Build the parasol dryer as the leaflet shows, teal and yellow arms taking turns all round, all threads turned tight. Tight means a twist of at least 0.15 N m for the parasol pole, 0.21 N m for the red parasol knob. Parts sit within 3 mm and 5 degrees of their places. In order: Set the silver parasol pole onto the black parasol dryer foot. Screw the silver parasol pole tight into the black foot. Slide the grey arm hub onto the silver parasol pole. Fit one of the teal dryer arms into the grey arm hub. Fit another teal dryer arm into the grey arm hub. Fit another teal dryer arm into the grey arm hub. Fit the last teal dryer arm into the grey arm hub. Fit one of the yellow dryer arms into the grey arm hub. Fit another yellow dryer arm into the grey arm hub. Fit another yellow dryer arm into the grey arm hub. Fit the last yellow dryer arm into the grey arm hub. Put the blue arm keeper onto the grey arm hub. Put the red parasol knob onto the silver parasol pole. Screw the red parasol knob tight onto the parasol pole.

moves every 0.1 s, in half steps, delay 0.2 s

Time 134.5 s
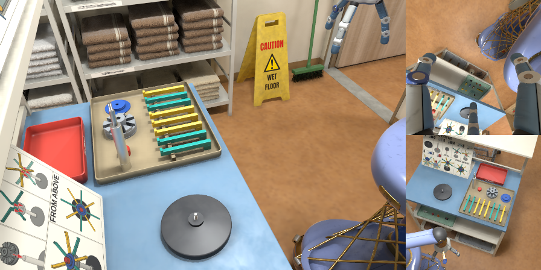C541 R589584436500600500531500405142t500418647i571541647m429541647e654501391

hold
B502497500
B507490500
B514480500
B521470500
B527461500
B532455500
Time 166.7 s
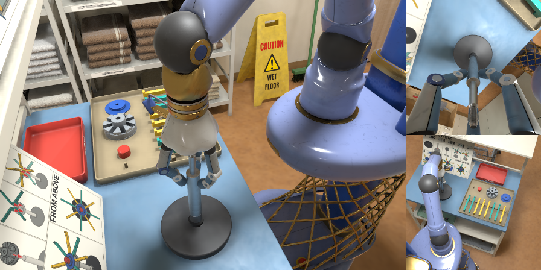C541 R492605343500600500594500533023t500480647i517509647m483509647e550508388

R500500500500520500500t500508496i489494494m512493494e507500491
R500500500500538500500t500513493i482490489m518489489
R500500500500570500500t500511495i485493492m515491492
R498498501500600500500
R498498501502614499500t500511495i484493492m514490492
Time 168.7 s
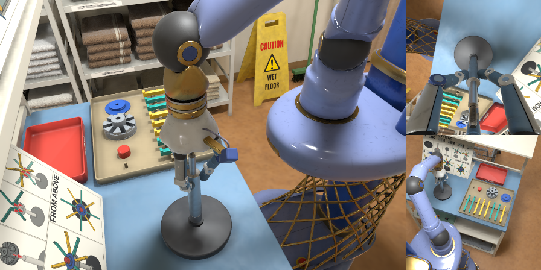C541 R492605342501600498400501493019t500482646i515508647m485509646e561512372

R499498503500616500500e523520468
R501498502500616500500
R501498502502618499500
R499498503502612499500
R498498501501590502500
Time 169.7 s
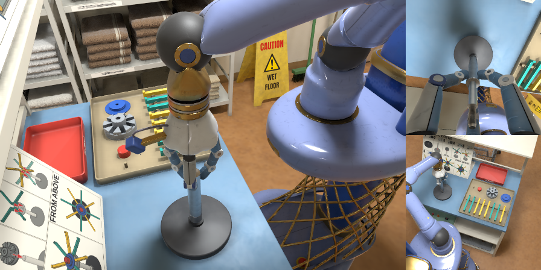C541 R493605342499600499506501600019t500482646i514508646m485508646e570522358

R499498503500498500500t500507497i490495495m510494495
R499498503500494500500t500499500i500499500m501500500
R500498500500482500500i501500500m499500500
R500498500500464500500t500499500i501501500m499501500
R501500502500430500500t500499500i502501500m499501500
R501500502500400500500t500498500i502501500m498502500e486478527
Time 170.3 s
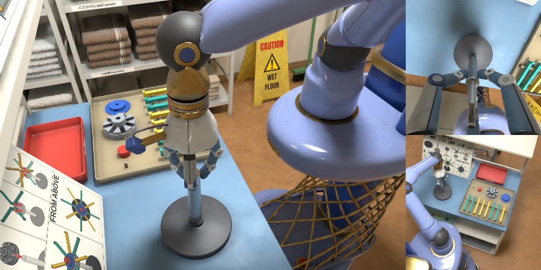C541 R492605343500600499499501600022t500480647i516509647m483509647e570522359

R501498502500384500500t500495500i506503500m496503500
R500498500500380500500t500495500i505503500
R500500500502380499500t500498500
R498500501500382500500e481484527
R500498500500380500500
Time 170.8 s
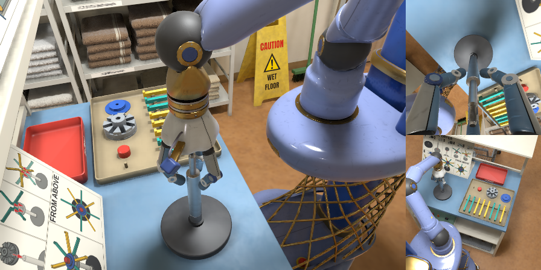C541 R493605343500600499423501564032t500475647i521512647m479511647e566516366

R501498502500380500500
R498500501500380500500
R498500501500382500500e482490520
R499500498500380500500
R502498499500382500500
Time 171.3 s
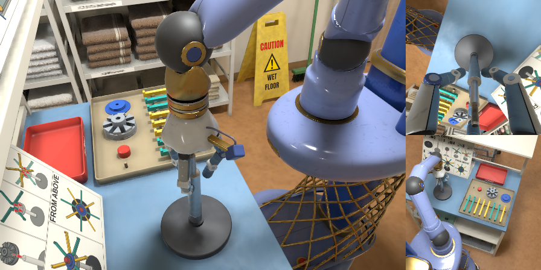C541 R492605343500600500408500461034t500475647i522513647m478512647e561512374

R500498500500382500500
R500500500500380500500
R499500498502380499500e486498515
R500500500501382497500
R500498500499380498500
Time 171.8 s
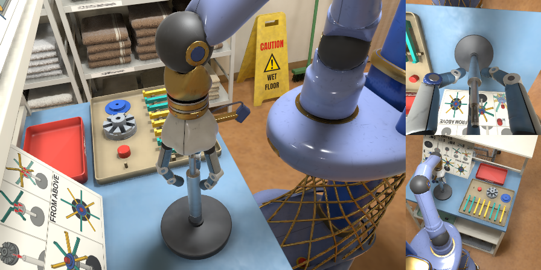C541 R492605343499600500493500400034t500475647i522513647m478512647e556509380

R500498500499380498500
R502500499500380500500e491496512
R502500499500382500500
R503500501500380500500
R499500503498386501500
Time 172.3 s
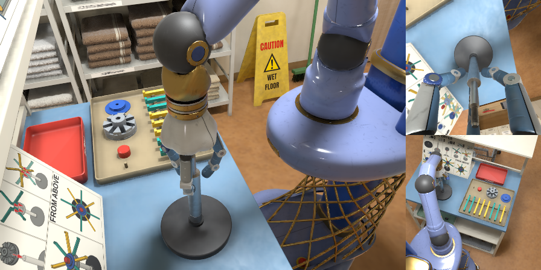C541 R492605343500600501585500448034t500475647i522513647m478512647e553509384

R500500500497412499500
R502498499499444498500
R500498500500474500500
hold
hold
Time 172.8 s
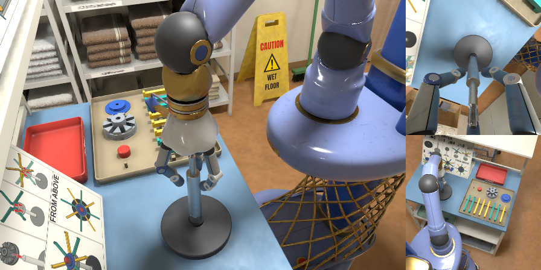C541 R492605343500600500595500532034t500475647i522513647m478512647e550508388

Rt500503500i497498500m503498500
R500500500500502500500t500505500i495497500m505497500
R500500500500504500500t500505500m505497500
R500500500500506500500t500505500i495497500m505497500
R500500500500506500500t500505500i495497500m506497500
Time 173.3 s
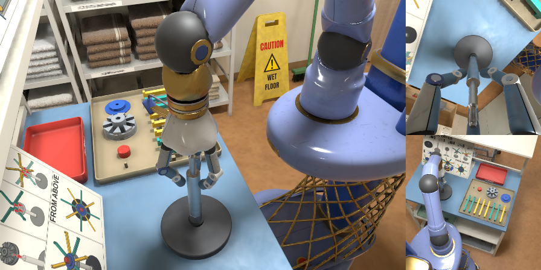C541 R492605343500600500594500535027t500479647i519511647m482510647e550508388

R500500500500508500500t500501500i495497500m501500499
R500500500500520500500t500504498i495498498m506497497e507502491
R500500500500538500500t500510495i488494493m513492492
R500500500500570500500t500512494i486493491m516490491
R501500502502600499500t500511495i486493492m515490492
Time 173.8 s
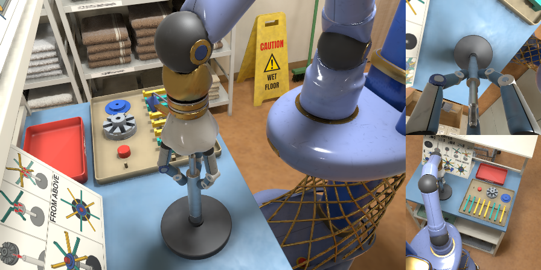C541 R492605343500600500597500523021t500481647i516509647m484510647e551508387

R501498502502614499500t500512494i484492491m516489491
R500498500501618502500t500513494i483492491m518488490
R501498502501616502500t500515493i481491489m520487488e516502479
R501498502500618500500
R500500500502616499500
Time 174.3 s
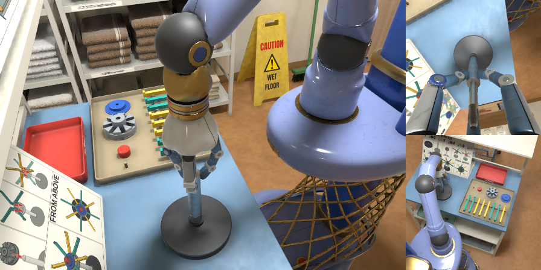C541 R492605343500600500576500435019t500483646i515508646m485509647e553508384

R501498502502616499500
R501498502500618500500e516506479
R499500503500618500500
R500500500500616500500
R500498500500616500500
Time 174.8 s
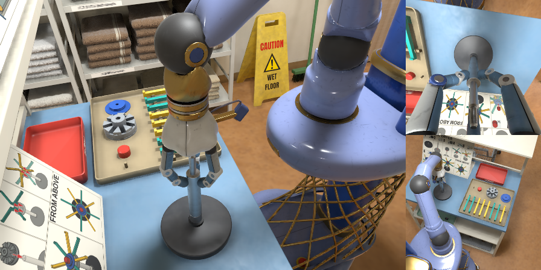C541 R493606343500600500479500402019t500483646i515508646m485509647e557509379

R499498503500618500500e518512475
R499498503502618499500
R500498500503618501500i480491488m518486488
R498500501501618502500
R499498503500616500500
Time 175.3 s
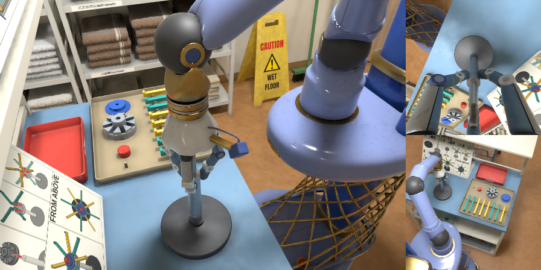C541 R493606342501600500404501472019t500483646i516508646m485509647e561512373

R499498503500616500500e520518467
R499500503500618500500
R499498503501618502500i480492489
R499498503501618502500
R499500503501614502500e519528465
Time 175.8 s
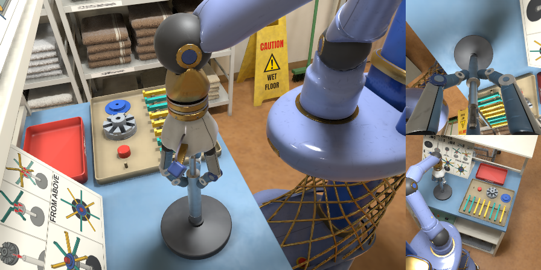C541 R493606342500600499430501571019t500482646i515508646m485509646e566516365

R499500503500592500500
R499498503500566500500
R499498503500534500500
hold
hold
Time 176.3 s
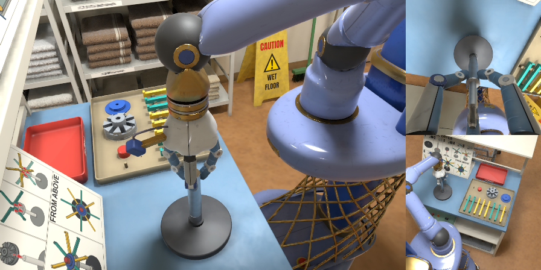C541 R493606342500600499504501600019t500482646i515508646m484508647e570522358

Rt500512494i485494492m515491492
R498498501500494500500t500504499i495498498m505497498
R498498501500482500500t500499500i501500500m499500500
R501500502500464500500t500499500i501501500m499500500
R501500502502430499500t500498500i502501500m499501500e493486516
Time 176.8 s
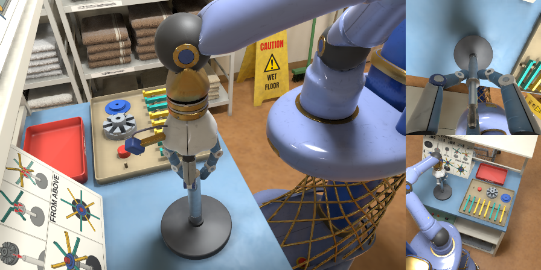C541 R492606342500600499503501600021t500481647i515508646m483509647e570522358

R501500502502398499500t500498499i502501499
R500500500500382500500t500496499i505503500m496503500
R501498502500380500500t500496499m496503499
R501498502500380500500t500497500e483478531
R500500500499382498500i502501500
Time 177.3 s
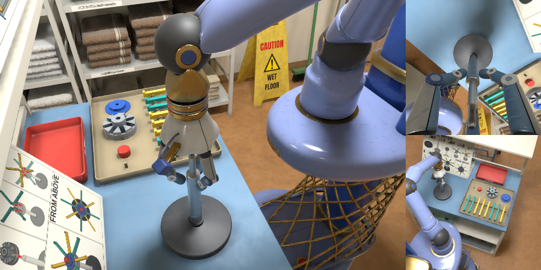C541 R492606343500600500431500572029t500477646i519511646m480510647e567518364

R498500501499380498500m499501500
R498498501500380500500
R500498500500380500500e484490524
R499500498499380498500
R499500498499382498500
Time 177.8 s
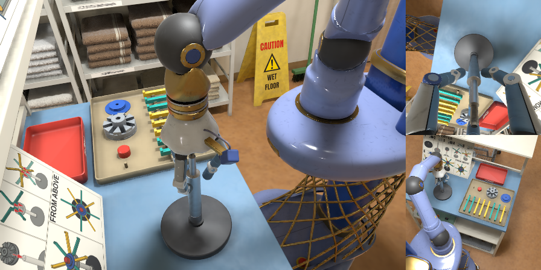C541 R492606343500600501404500471034t500475646i522512646m478512646e562512372

R500498500500382500500
R502500499500380500500
R500500500500380500500e486494515
R500500500499380498500
R502500499499382498500
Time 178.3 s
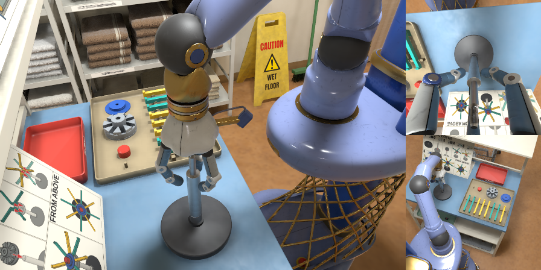C541 R492606343500600500482500402035t500475646i522512646m478512646e557510379

R500500500500382500500
R500498500500382500500
R502498499500380500500e491498512
R500500500500380500500
R503500501500380500500
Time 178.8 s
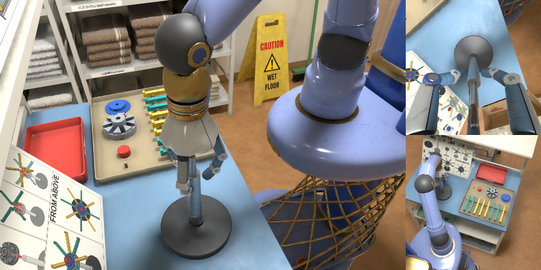C541 R492606343500600500579500438035t500475646i522512646m478512646e553508384

R501500502499386498500
R500498500499412498500
R500498500500444500500
R500500500500472500500
hold
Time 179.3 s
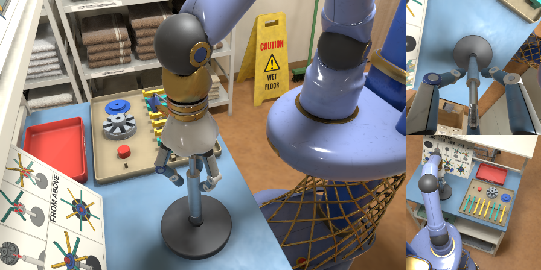C541 R492606343500600501596500528035t500475646i522512646m478512646e550508387

R500500500
hold
Rt500502500i498499500m502499500
R500500500500502500500t500504500i496498500m504498500
Rt500504500
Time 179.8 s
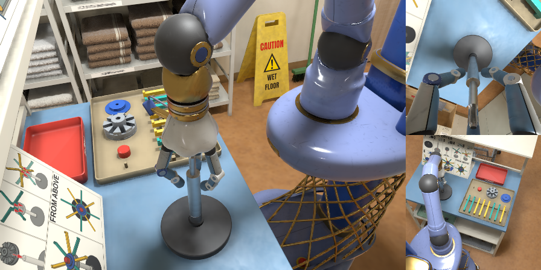C541 R493606343500600501594500535034t500475646i522512646m478512646e550508388

R500498500500504500500t500504500i496498500m504498500
R500498500500504500500t500504500i496498500m504498500
R500500500500506500500t500504500i496498500m504498500
R500500500500508500500t500499500i496498500m504498500
R501500502500520500500t500505498i494496497m506496497
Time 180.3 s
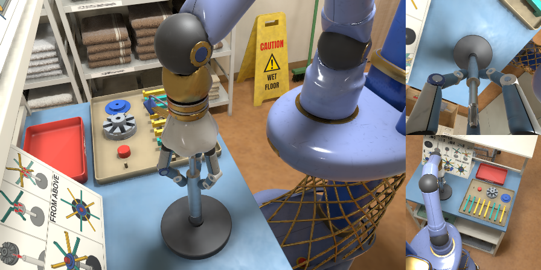C541 R492606343500600501595500532023t500480647i517510647m483510647e550508388

R499500503500538500500t500514493i483490490m517490490
R498500501500570500500t500523488i473486481m526484481e511502487
R498500501500598500500t500524486i472485479m528483479
R500500500500614500500t500522487
R498498501500616500500m527483480
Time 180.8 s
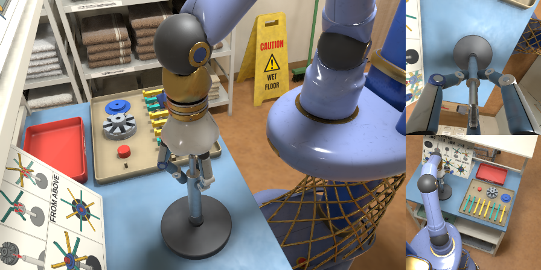C541 R492606343500600500600500493019t500483646i515508646m485509646e551508386

R498498501502614499500i473485480
R499498503502614499500e517504481
R499498503500614500500
R501498502501616502500
R499498503500616500500
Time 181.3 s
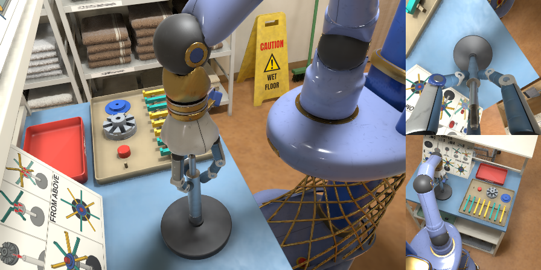C541 R492606343501600499543499410018t500483645i515508646m485509646e554509382

R499498503500614500500
R499498503502616499500e516508476
R499498503502614499500
R499498503500616500500
R499498503500616500500e520510474
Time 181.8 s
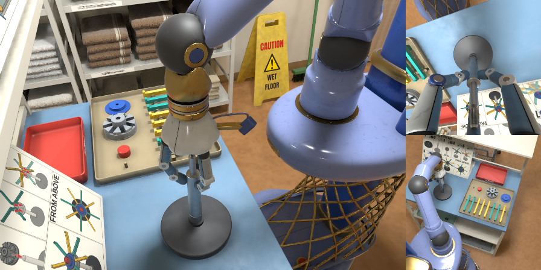C541 R493606343500600499443499418018t500483645i515508646m486510646e558510378

R499498503500614500500
R499498503500614500500t500521489i471485480m526481480
R499498503500616500500
R499498503500616500500e520518467
R499498503500616500500
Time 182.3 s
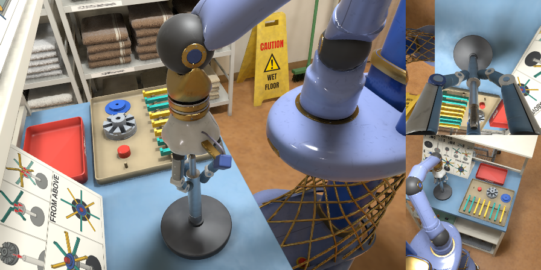C541 R492606342499600499400499509018t500483646i515508646m486509646e563513372

R501500502500610500500
R499500503500586500500
R498498501500562500500t500522488i470488480m524481481
R498498501501550502500
R498498501501546502500t500523487i468492480m521478481e511516479
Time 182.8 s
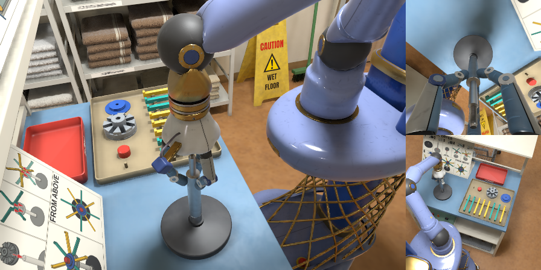C541 R493606343499600499446500584018t500482646i517505646m488511645e567517364

R498498501500536500500
R498498501500522500500i467494480m519476481
R499500503500500500500m519474481
hold
Ri467495480m518473481
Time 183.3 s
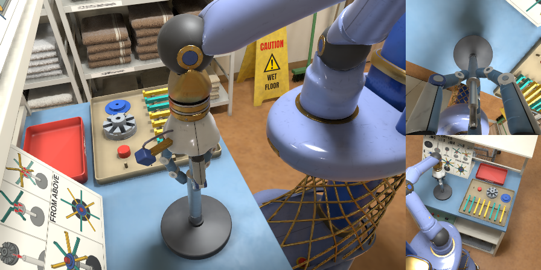C541 R493606342499600499474500597018t500482646i517504645m489512645e569520361

hold
Ri467496480
Rt501521488i468495480m519474481
Rt500511495i485495493m511488492
Rt500499500i500500501m501500500
R500500500i501501500m499500500
R500500500t500499500i501502500m498501500
Rt500499499i501502499
Rt500498500i502502500m497501500
Rt500491500i507507500m490503500
Rt500485501i511511501m484505501
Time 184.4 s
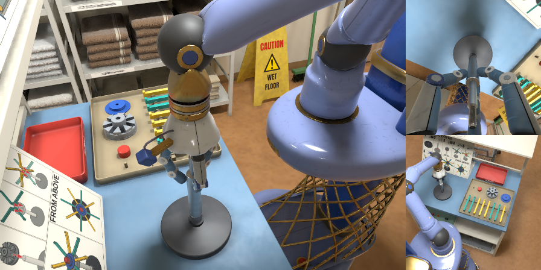C541 R493606343499600500471500596024t500479646i519505646m487513646e569520361

Rt500485500i513512501m483506501
hold
hold
Ri502502500m497501500
R500490500
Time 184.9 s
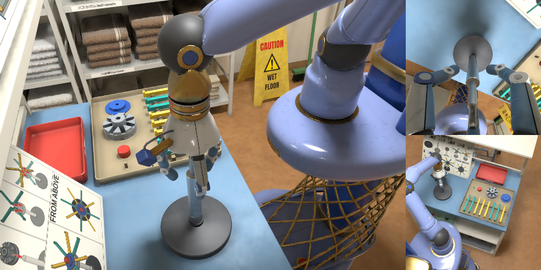C541 R493606343499600500471500596059t500462646i533518647m468519647e569520361

R500478500
R500452500
R500422500
R492402507
R483394515500498500500
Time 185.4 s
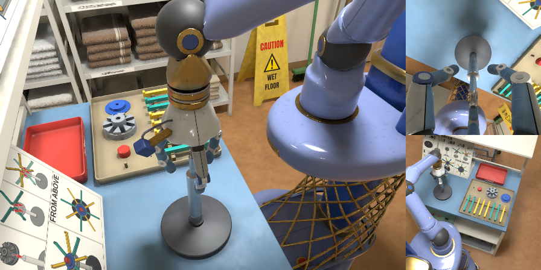C541 R493599343499600500471500596062t500461646i534519647m466520647e570518363

R463422540500492500500e473488521
R438468572501486497500
R423510590501482497500
R422532595500480500500
R428544599501478502500
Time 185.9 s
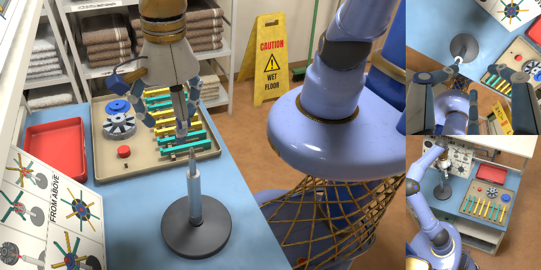C541 R483581353499600499464500593062t500461646i534519647m466520647e565514369

R433548595501476502500
R433554595500474500500e431520513
R436554596500472500500e430524516
R438556595501472502500
R439558597501474502500
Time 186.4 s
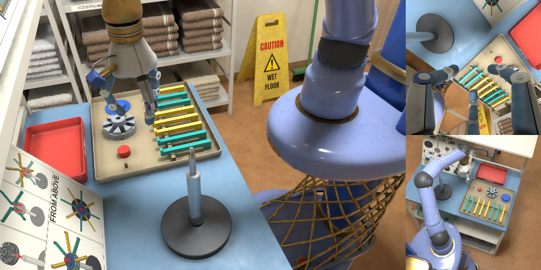C541 R465594379500600499445501583062t500461646i534519647m466520647e547517374

R439558597501474502500
R441558596501474502500
R442558595498476501500
R440560594498478501500e427552546
R447558583501482502500
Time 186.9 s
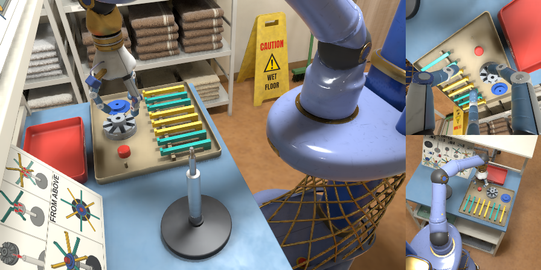C541 R449609404501600500426500567062t500461646i534519647m466520647e526525382

R457556565501486502500
R471546545499490503500
R482536525
R493522509501498502500
R498512501
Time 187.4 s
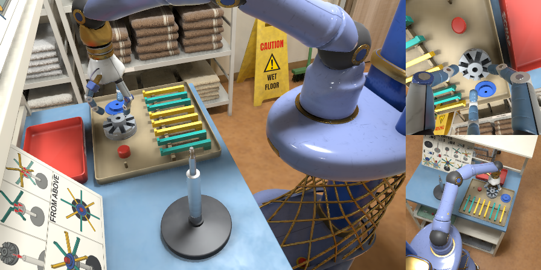C541 R437623422501600500418501557062t500461646i534519647m466520647e510538393

hold
hold
hold
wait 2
R500508500t500503500i497498500m503498500
R499520498t500504500i495498500m504497500
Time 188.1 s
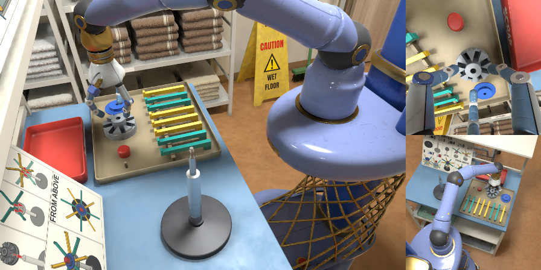C541 R437625422500600500417500556062t500461646i534519647m466520647e509539394

R499532498t500504500i495498500m504497500
R500538500t500504500i495498500m504497500
R502530499t500504500i495497500m504498500
R502516499t500504500i496497500m504498500
Rt500504500i495497500m504498500
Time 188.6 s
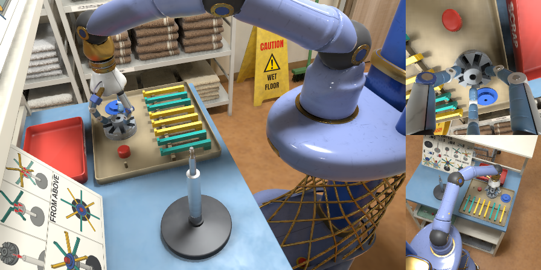C541 R437632422501600500417500556050t500467646i528517647m471516647e508542394

Rt500504500i495497500m504498500
Rt500504500i495497500m504498500
R500500500t500504500i495497500m504497500
Rt500504501i500500499m504497500
Rt500502499i495497498m504498498
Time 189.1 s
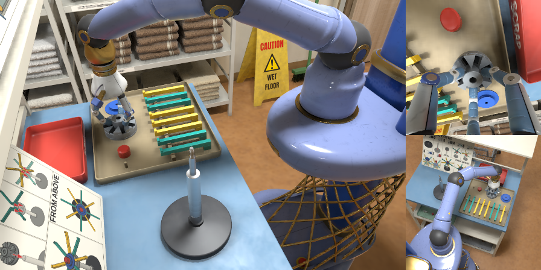C541 R437633422500600500417500556037t500473646i522512647m477513647e507543394

Rt500508497i487492494m512493495
Rt500512495i482490492m516491492
R500498500
R500490500i484491492
R502478499500498500500
R507460491500494500500m515493493
R514442477500490500500
R527430459500486500500t500513494i482490491m517491492
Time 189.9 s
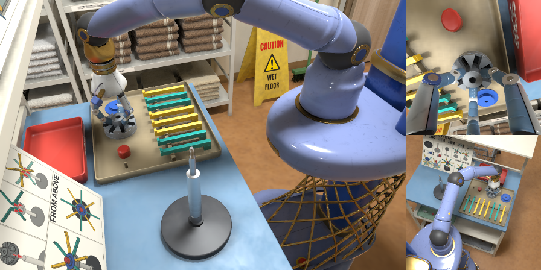C541 R437632422500600500417500556033t500474646i520512646m478512646e508542394

R540424441500480500500t500515494i480489490m519490491e554446466
R547422430500476500500t500516493i478488488m521489489
R553420422500472500500i478487488
R557422420499470498500
R558424417501468497500
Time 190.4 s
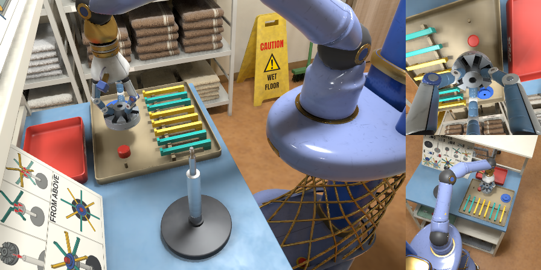C541 R445614410499600500410499543033t500475646i520512646m478512646e520529387

R557428415501466497500
R557428415499466498500
R558428414499466498500e566464493
R558428414500466500500
R559430411502468499500
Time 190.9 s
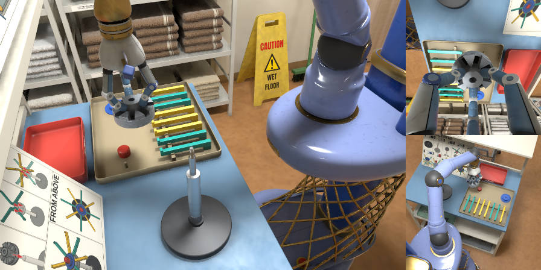C541 R460595388499600500401499515033t500475646i520512646m479512646e539515384

R560432413501470497500
R559434411499472498500
R559440411499474498500
R552456423499478498500
R543476435499484498500
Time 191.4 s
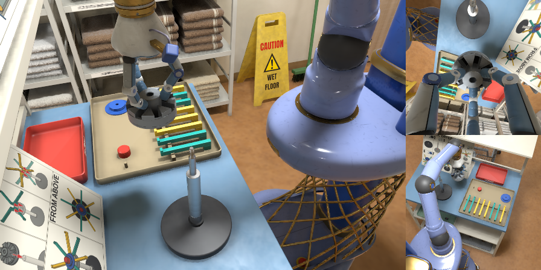C541 R475577366499600500401499487033t500475646i520512646m479512646e554507385

R528498458
R514512477500496500500
R505514492
hold
R500502500
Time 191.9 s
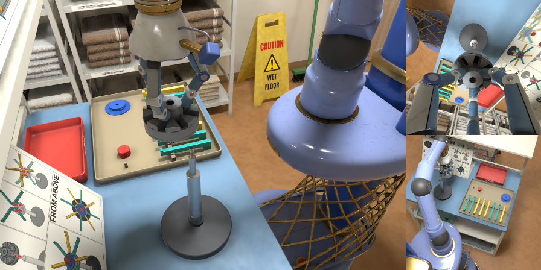C541 R485572351499600500403499474033t500475646i520512646m479512646e559506384

R500500500
hold
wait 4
R504498495
R510500489
R518500480
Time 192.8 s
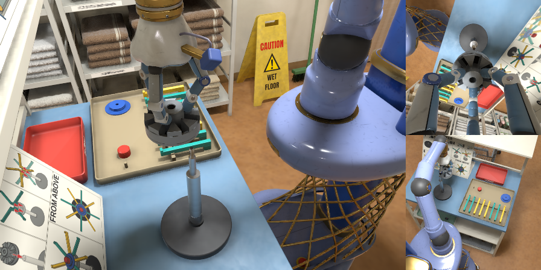C541 R485573351499600500403499474033t500475646i520512646m479512646e559506384

R525500471499500498500e513502490
R527502468
R527508470
R519520482
R511530491
